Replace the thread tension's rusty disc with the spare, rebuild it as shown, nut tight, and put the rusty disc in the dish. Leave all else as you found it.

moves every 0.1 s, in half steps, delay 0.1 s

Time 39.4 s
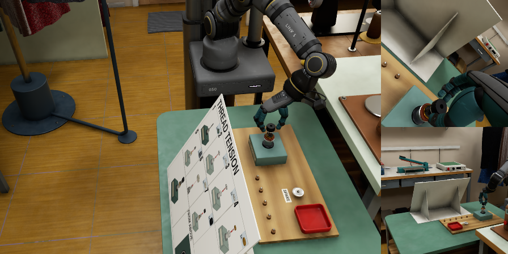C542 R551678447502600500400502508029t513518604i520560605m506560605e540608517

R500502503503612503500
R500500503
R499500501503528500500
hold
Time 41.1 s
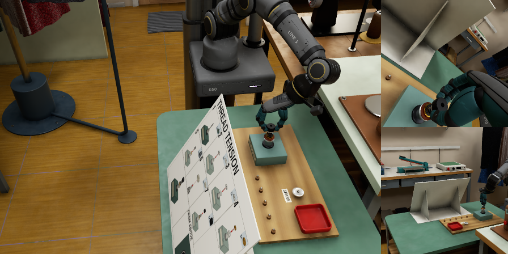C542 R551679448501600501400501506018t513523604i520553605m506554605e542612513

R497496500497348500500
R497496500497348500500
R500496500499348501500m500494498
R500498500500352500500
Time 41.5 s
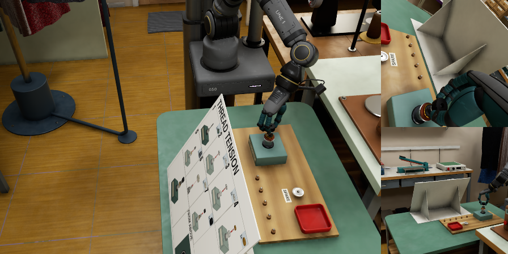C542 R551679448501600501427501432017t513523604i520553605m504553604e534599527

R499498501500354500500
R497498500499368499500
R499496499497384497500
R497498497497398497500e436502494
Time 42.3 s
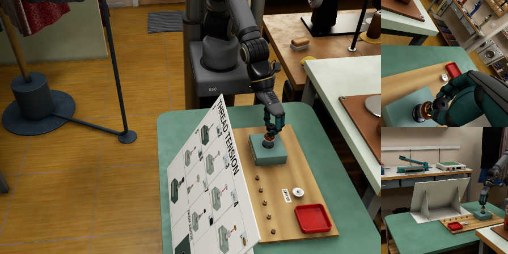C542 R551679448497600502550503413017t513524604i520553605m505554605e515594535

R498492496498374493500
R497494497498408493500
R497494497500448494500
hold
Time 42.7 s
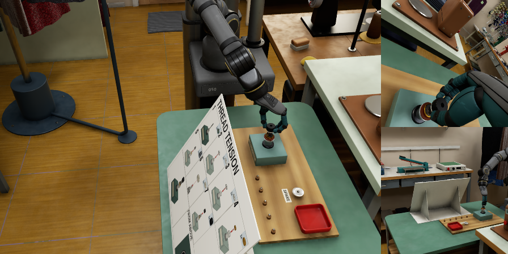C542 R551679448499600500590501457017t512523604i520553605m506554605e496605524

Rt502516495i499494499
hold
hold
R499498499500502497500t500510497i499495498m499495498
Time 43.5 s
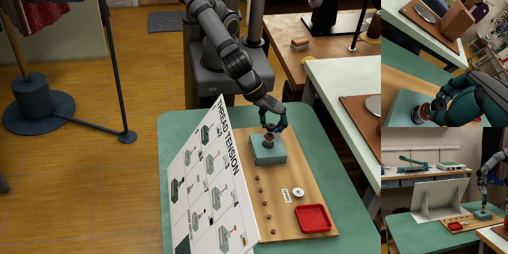C542 R551678448501600500591499459020t513522605i521555606m506555605e494608523

R500500500501600501500t500498500i500503500m500503500
R499502501501616501500t500496500i499506500m500505500
R499500501500616500500i499504500
R496496499499610501500t500498500
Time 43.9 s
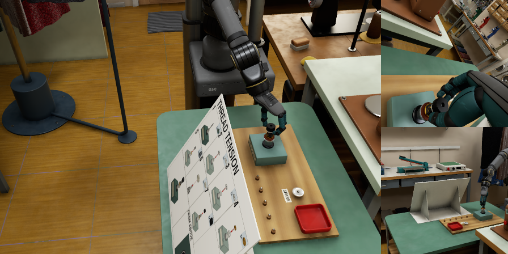C542 R551679448500600502568501426026t513519605i521558606m506558605e505598530

R499492499497604500500
R499490499497600500500
R500490497497600500500
R497492497497612500500
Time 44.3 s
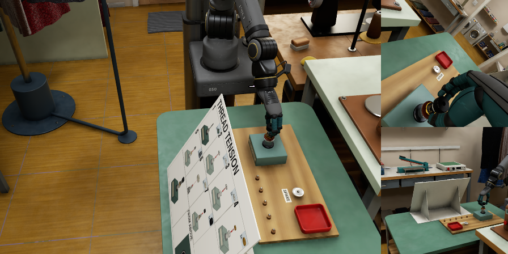C542 R551679448501600502510502401030t513518605i520560606m506561605e522593537

R497494494497630503500
R497496494497644506500
R497496494497652506500
R497498497499654507500e554556414
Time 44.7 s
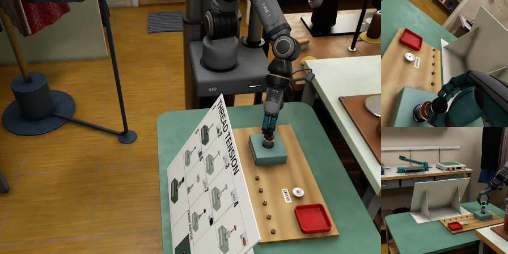C542 R551678448503600502445503416030t513518605i520560606m506561605e530594535

R497498500500656506500
R500500503502656504500
R500502503503654503500
R502502504504654504500
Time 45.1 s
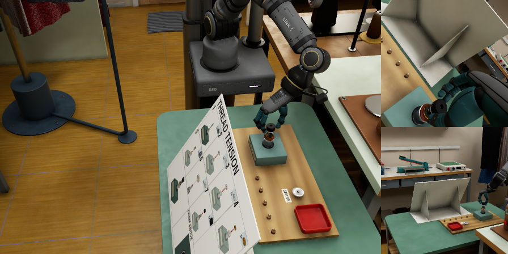C542 R551678447502600499401502485030t513518605i520560606m506561605e538604521

R500502503506650503500
R500500503504616501500
R497500503504570501500
hold
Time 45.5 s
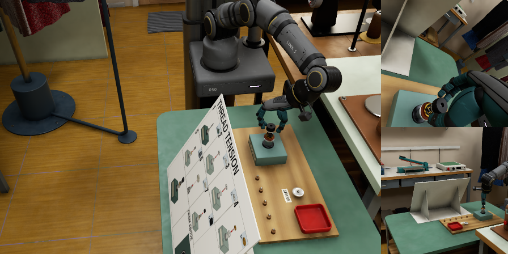C542 R551678448501600500417501556030t513518605i520560606m506561605e543619508

hold
R499500501
hold
Rt500503500i500497500m500498500
R499500501500498500500t500506500i500494500m500495500
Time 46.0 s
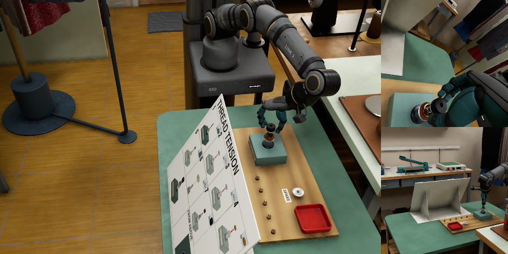C542 R551678448501600501422500563030t513518605i520560606m506561605e543623505

R497500500499496501500t500506500i500494500m500495500
R497500500499494501500t500505500i500494500m500495500
R497500500499490501500t499500500i500493500m500495500
R497500500500482500500i500499500m500495500
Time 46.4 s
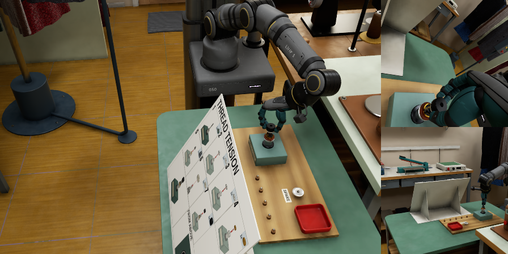C542 R551678448500600500421500561021t513522605i520555606m506556605e543622506

R500500500500472500500t500507498i500496498m500498499
R501500499499440499500t501515496i499494498m500497498
R499500499499404499500t501516496i499493498m500496498
R499498499500372500500t501513497e475408573
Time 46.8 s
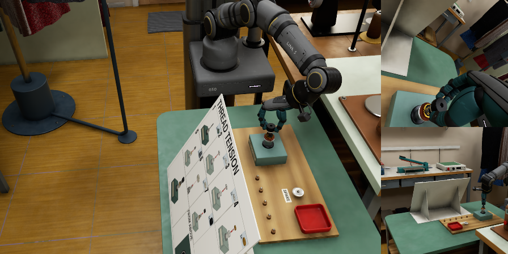C542 R551678448500600500413500549019t513522605i520553606m506554605e544619508

R497498500500356500500m499495498
R499498499499350501500t502514496i499493497m499494497
R500498500499348501500t502516495i499492497
R500498500499348501500t502518494m500494497
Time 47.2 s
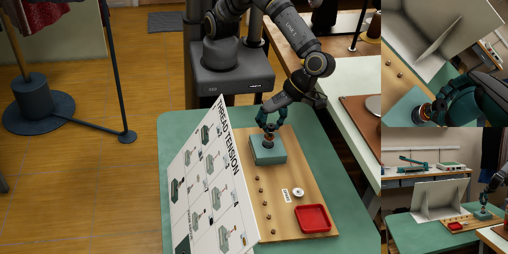C542 R551678448501600500402501480018t513522605i520552606m505554605e539605520

R499498501500348500500m500494498
R499498501500350500500t501517495i498493498
R499498501500354500500
R497498500499366499500e444482538
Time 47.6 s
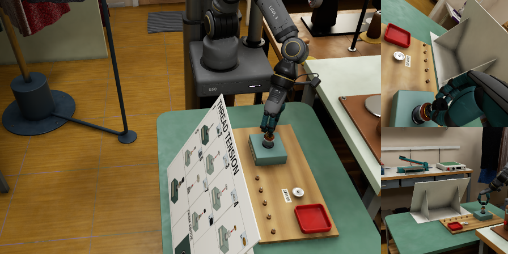C542 R551678448500600501448501415017t514523604i521552605m505554605e531595533

R497498500499380499500
R496498499497392497500e428502495
R497500497499396499500t500514496i498490497m500492497
R497498497497392497500
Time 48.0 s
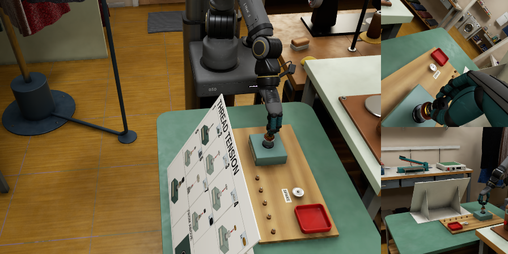C542 R551678448499600502515502401017t514525604i520554606m505555605e522593537

R498496496498384496500
R498494496500372494500
R498494496498370493500
R496494496498402493500
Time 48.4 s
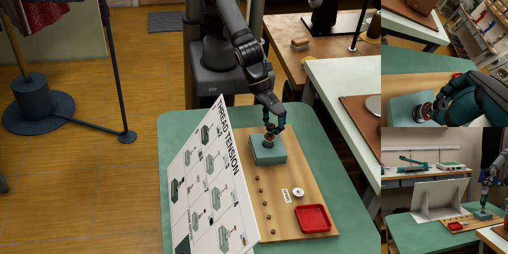C542 R551679448497600501569502427017t513524604i520553605m505554605e504599530

Rt501517495i499492498
hold
hold
hold
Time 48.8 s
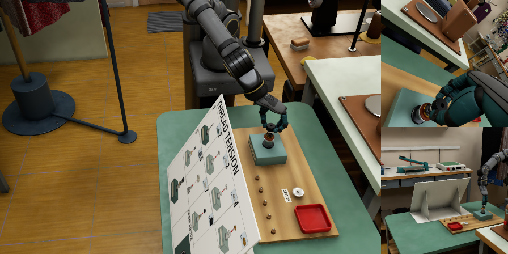C542 R551678448499600499593500462017t514523605i520553606m505553605e492609523

hold
R499498499503502497500t499512497i499494498m500496499
R499498499506506497500t500503499i500498499m500499499
R497498497506514497500t500499500i500501500m500501500
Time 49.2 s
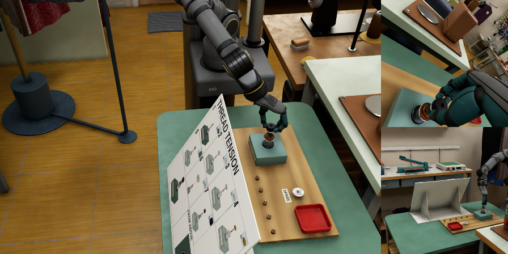C542 R551678448500600499593500463017t514523605i520553606m505554605e492609522

R497498497504528498500t500499500i500501500m500501500
R499498499503566500500t500498500i499502500m500502500
R499500499501602501500t500498500i499502500m500502500
R500502500501618501500t500495500i499507500m500505500
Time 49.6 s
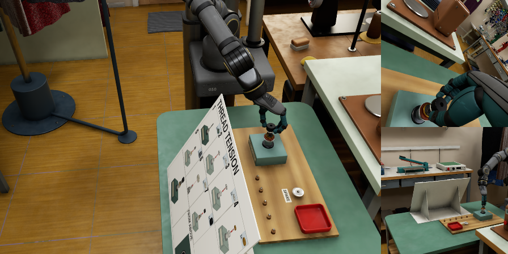C542 R551678448500600502583501445022t514521605i520555606m505556605e494606524

R497500500499618501500t499497500m500504500
R496496499499612501500i500504500
R497490497497608500500i500501499m501501500
R500488497497604500500
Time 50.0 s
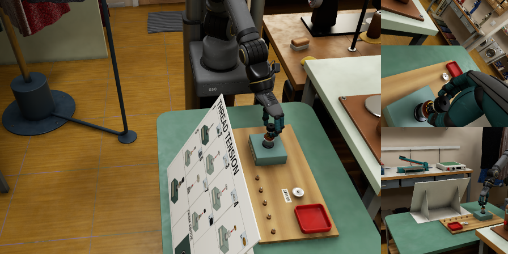C542 R551680448500600503535503406030t513518605i520561606m505560605e514595534

R500488497497604500500
R498492496497618503500
R497494494499634504500
R497496494497648506500i500499500
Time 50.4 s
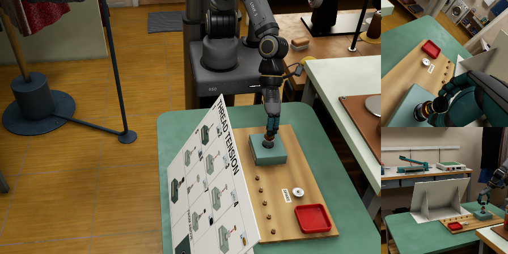C542 R551679449502600504478504403031t513517605i520561605m506560605e525593537

R497496497499654507500
R499498499499656507500e556560410
R499500501502656507500
R499502501503656506500
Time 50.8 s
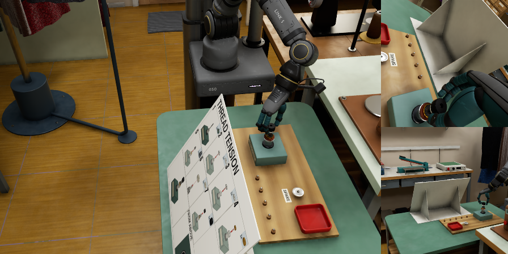C542 R551678448503600501414503449030t513517605i520560605m506560605e534598527

R500502503503654506500
R500502503504654504500
R502500504504646504500
R500500503504608504500
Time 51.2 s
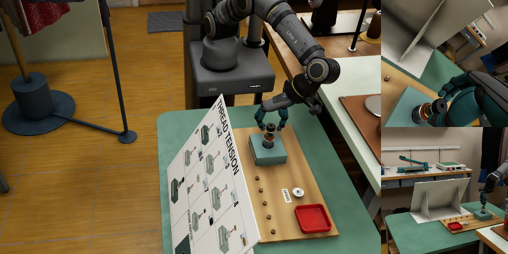C542 R551678448502600500405502531030t513517605i520560605m506560605e541612513

hold
hold
hold
R499500501501502499500
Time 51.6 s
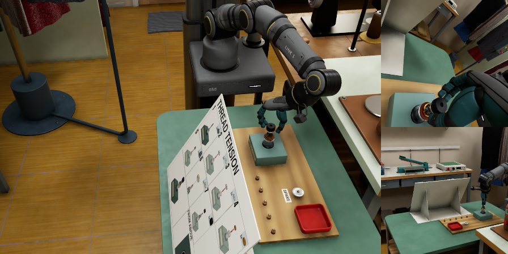C542 R551678448500600501422500562030t513517605i520560605m506560605e543623505

R499500501
hold
hold
R497500500499498501500t500504500i500498500m500497500
R497500500499496501500t500506500i500496500m500495500
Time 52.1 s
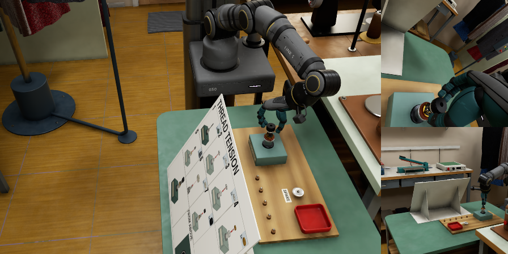C542 R551678448501600501422500563030t513517605i520560605m506560605e543623505

R497500500497492500500m500495500
R499500501497488500500t500505500i500496500m500495500
R499498501499480501500t499500500i500496500m500495500
R497498500500468500500i500496500m499500500
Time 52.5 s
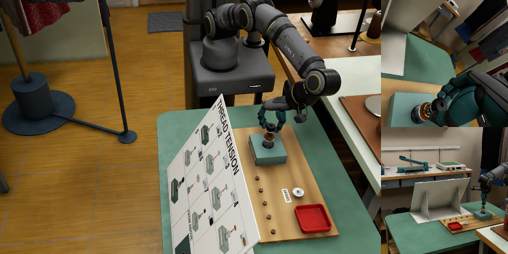C542 R551678448500600500420500560021t513522605i520556605m506555605e543622506

R499498499500434500500i500496500e492450534
R499498499499398499500t500507499i500499500m500497499
R500498500500368500500t501514497i500497499m500494498
R500498500499354501500t501518495i499495498m500491497
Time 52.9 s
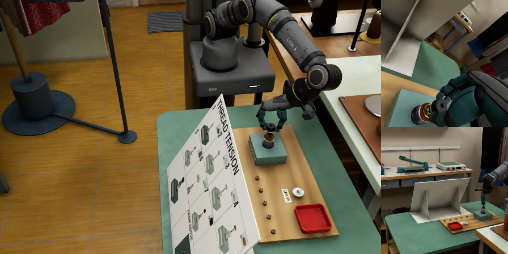C542 R551678448501600500406501535020t513521605i520554606m505555605e542615510

R499498501499348501500t501519494i499493498
R499498501500348500500i499494498
R497498500500348500500
R497498500500348500500
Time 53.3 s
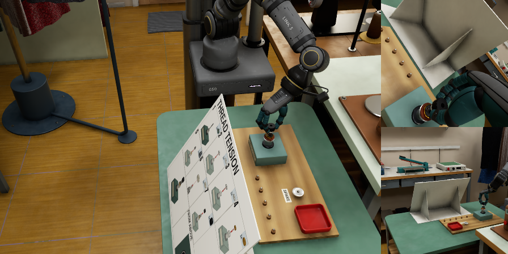C542 R551678448501600500409500458017t514523605i520553605m505554605e536601524

R497498500499350499500
R499498501499354499500
R497498500499366499500e440484537
R497498500497380500500t498516495m500491497
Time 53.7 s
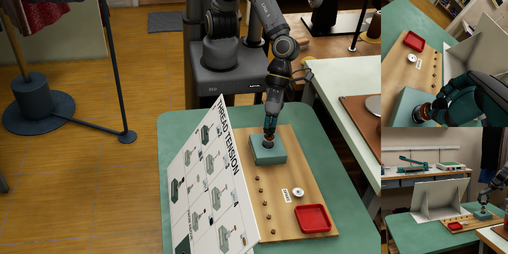C542 R551678448501600502468502405017t515524605i520554605m505554605e528594536

R497498497496390499500e418506491
R497500497496390499500
R497498497497384497500
R498494496498374496500
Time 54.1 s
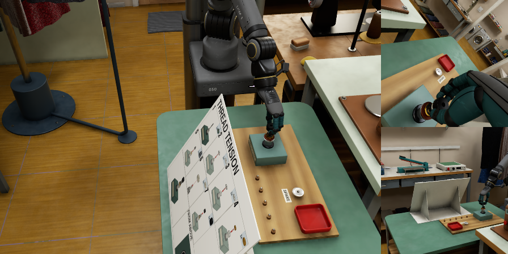C542 R551679448498600502531502405017t514525604i520554605m505555606e517594536

R498492496498364493500
R497492494498380493500
R496494496498418493500
hold
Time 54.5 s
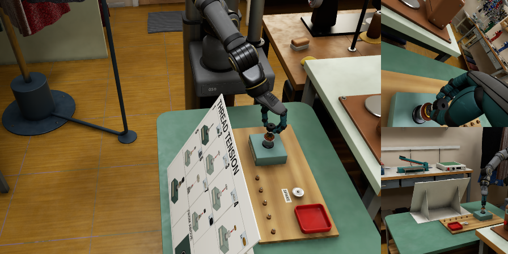C542 R551678448498600500584502446017t513524605i520553605m505554606e494606525

hold
hold
hold
hold
